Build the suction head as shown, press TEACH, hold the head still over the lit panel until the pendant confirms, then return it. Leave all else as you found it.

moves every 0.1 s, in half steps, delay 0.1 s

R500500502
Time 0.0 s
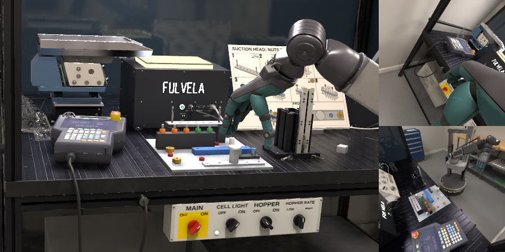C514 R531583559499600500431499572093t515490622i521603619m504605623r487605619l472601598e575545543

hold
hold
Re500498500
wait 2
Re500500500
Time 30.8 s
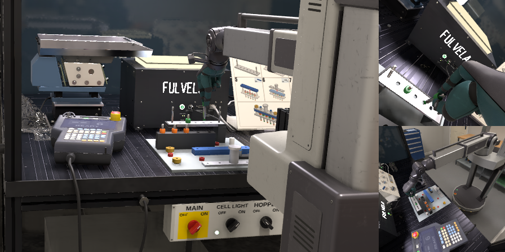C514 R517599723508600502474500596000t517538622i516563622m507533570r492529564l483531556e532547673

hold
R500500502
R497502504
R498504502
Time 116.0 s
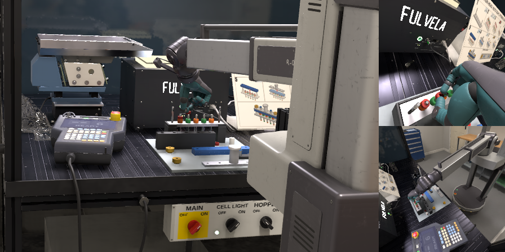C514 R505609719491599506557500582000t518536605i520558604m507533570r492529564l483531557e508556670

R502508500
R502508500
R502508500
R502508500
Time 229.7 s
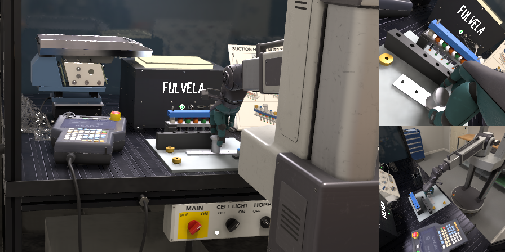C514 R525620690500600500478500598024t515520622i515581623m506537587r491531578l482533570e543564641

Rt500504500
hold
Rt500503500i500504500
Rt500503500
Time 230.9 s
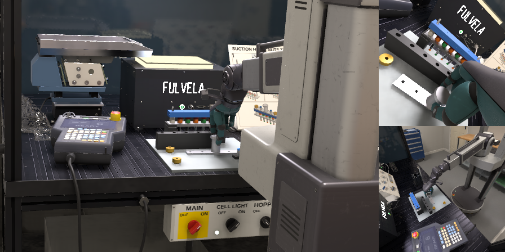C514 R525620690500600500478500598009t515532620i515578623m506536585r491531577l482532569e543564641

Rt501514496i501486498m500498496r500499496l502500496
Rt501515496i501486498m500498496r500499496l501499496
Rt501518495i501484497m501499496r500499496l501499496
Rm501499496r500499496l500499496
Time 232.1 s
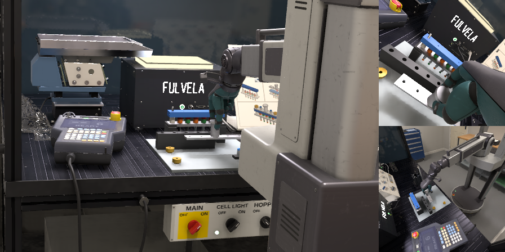C514 R523607694500600500478500598003t515535621i515574623m507532572r492528566l483531557e542553645

R464448579502498500500
R464450579502498500500
R465454575504496501500
R469460567
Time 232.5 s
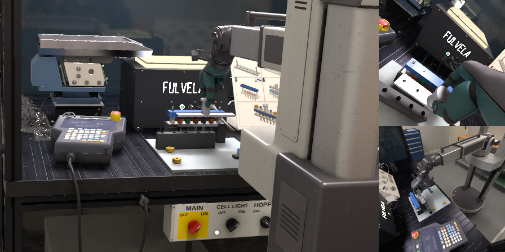C514 R516595710500600501476499597003t515535622i515574623m507532570r492529564l483531556e535544660

R478478549
R488498530
R495506513
hold
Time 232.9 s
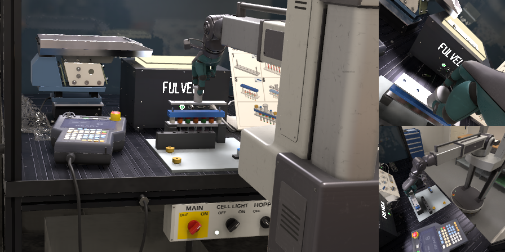C514 R511590720500600502475498597003t515535622i515574623m507532570r492529564l483531556e530540670

hold
hold
R502500498502498500500
R500502498500496500500
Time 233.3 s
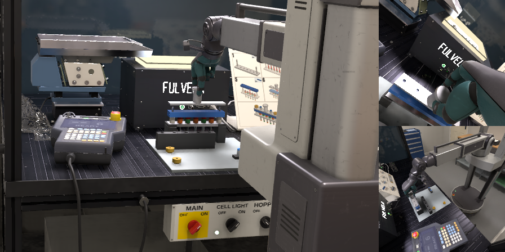C514 R510591721500600502475498597003t515535622i515574623m507532570r492529564l483531556e530540671

R500504498500496500500t501517493
R502504500
R502506500
R502508500
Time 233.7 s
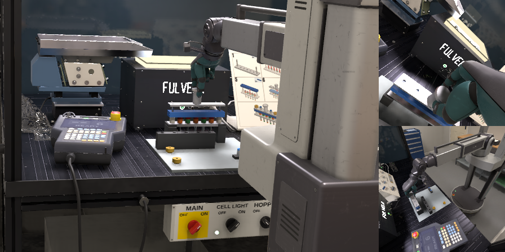C514 R510592720500600503473497596003t515535621i515574623m507532570r492529564l483531556e531541670

R502508500
R502508502
R502508502
R502510500
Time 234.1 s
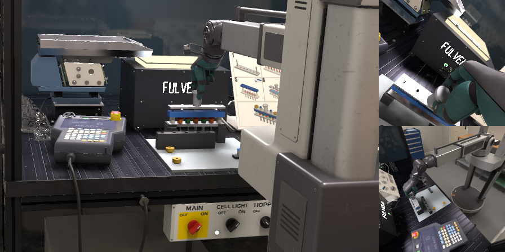C514 R510594720499600503473497596003t515535621i515574623m507532570r492529564l483531556e531543670

R502510500
R500508500
R500504500
hold
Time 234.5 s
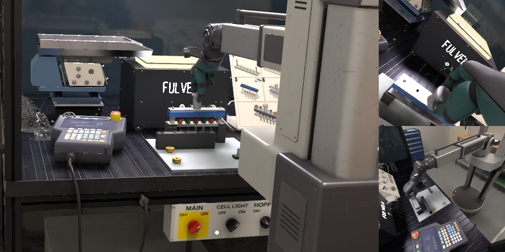C514 R510596720499600503473497596003t515535621i515574623m507532570r492529564l483531556e531545670

R502500502t503518493i502485498
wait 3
Rt501509497i501492500r500500499
Rt499500500i499500500r500500499l500500499
Rt500499500i500500499r499500500l500500499
Ri500500499r499500500l500500501
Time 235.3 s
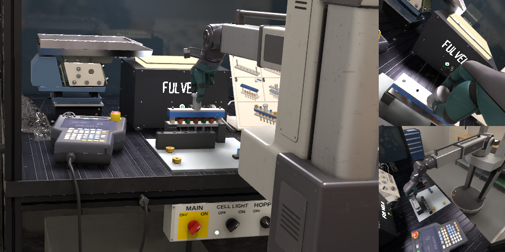C514 R510596720499600503473497596006t515534622i515576623m507532570r492529564l483531556e530545670

Rt500500499r500500501l500500501
Rt500499500i500501501r501500500
R502500500t500495500i500505501m500500501
Rt500488500i500506500m500501508r500501506l500500506
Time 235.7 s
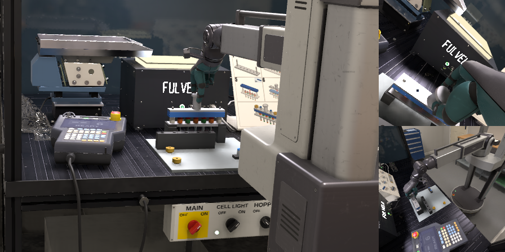C514 R510596720499600503473497596008t515532622i515577623m507532570r492529565l482531556e530545670

Rt500486500i500505500m500502509r499501507l500500509
Rt500490500m500502509r499501505l500501510
Ri499500500m499503508r500501503l500501505
Ri500498500m499502507r500501503l500501504
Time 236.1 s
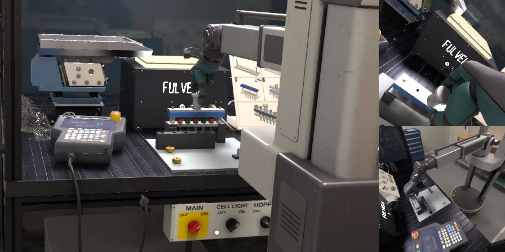C514 R510596720499600503473497596025t515519622i515583623m507534579r492530572l482531565e531545670

Ri500497500m500501503r500501503
Rm500501502r499501503
Ri500498500m500501502r499501503l500501502
Ri500497500r500500502l500501502
Ri500497500
Rm500500501
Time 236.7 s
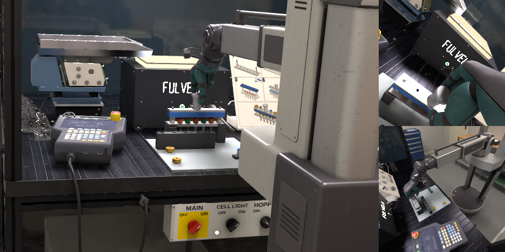C514 R510596720499600503473497596025t515518622i515579623m506537586r491531578l482533569e531545670

R502490500i500498500l500500502
R502466500t500502500i500495500
R500440500t500503500
R501418496t500504500i500501500
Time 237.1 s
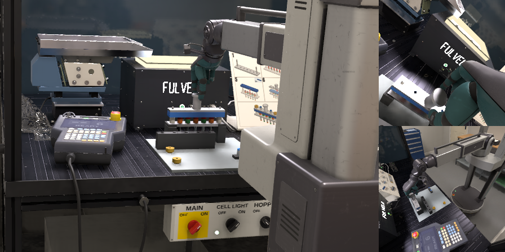C514 R510591720499600503473497596022t515519622i515575623m506537587r492531578l482533570e531542670

R496434479t500502500i500497500l501500500
R488486447t500507499i500491499m500499498r500499497l501499498
R482534423498500500500t500501500i500498500m500500501r499500500l501500500
R482552415m500500501l500500501
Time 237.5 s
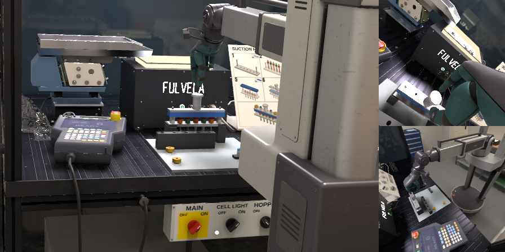C514 R508583713499600503473497596014t515524621i515569623m506536586r492531577l482532569e530533665

R482556415r500501501
R482554415
R482556415
R482554417496500499500
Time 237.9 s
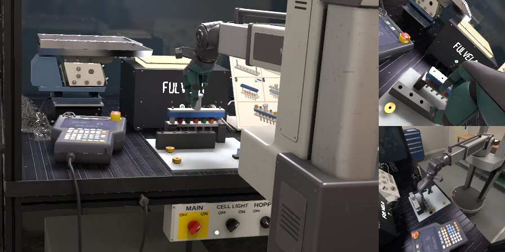C514 R504595694500600503473497596017t515522622i516573623m506536587r491532579l482532570e527543647

R480554417
R482556417
R482554417
R483552419
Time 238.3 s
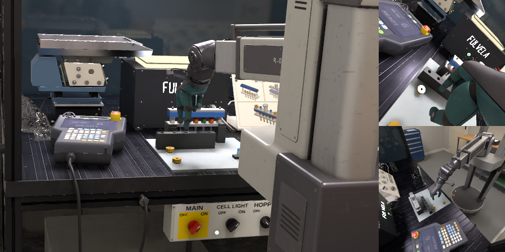C514 R500607676500600501473499596017t515522622i516573623m506536587r491532578l482532570e524552631

R485544432
R489532451496500499500
R493520472
R500510490
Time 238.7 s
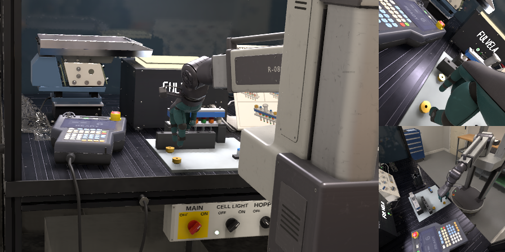C514 R497615663500600500473500596017t515522622i516573623m506536587r491532578l482532570e522559618

hold
hold
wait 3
R500500502
hold
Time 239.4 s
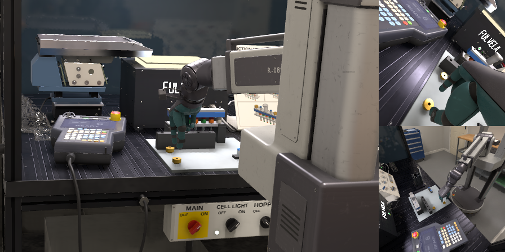C514 R497615662500600500473500596017t515522622i516573623m506536587r491532578l482532570e522560617

hold
hold
R504518501
R506538501
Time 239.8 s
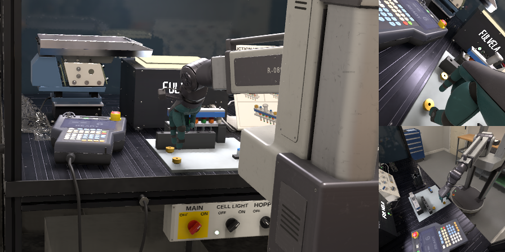C514 R497616662500600500473500596017t515522622i516573623m506536587r491532578l482532570e522560617

R506544501
R504540501
R502530500
R502522502
